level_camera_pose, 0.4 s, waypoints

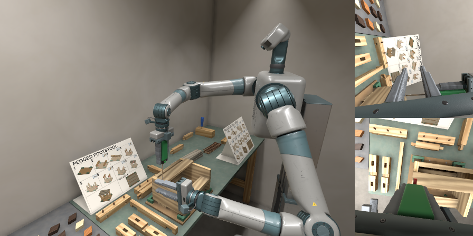R -72 521 922, -1 100 -1, 59 1 80, 42. L -78 563 765, -81 11 57, -8 -99 7, 34. Base. Camera 823, 0 31 95, 100 -1 0
R482630480499600499559501580042 L481641441419511557492401507034 B500500500

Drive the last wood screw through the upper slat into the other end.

R482633481499600500560500580032 L480641441419510557492401506034 B500499500
